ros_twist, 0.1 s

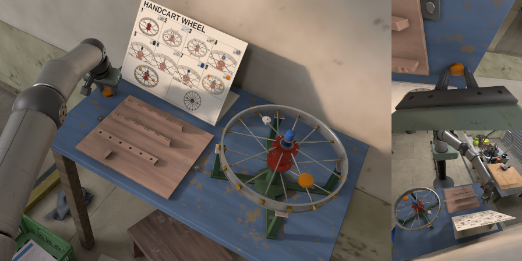R 773 318 7, 33 9 -94, -26 97 0, 35. Camera 37 -334 916, 61 26 -75, 48 -87 9

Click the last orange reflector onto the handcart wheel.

twist: {linear: {x: -0.003, y: -0.005, z: 0.014}, angular: {x: 0.00, y: 0.00, z: 0.00}}
gripper: {position: 0.000}
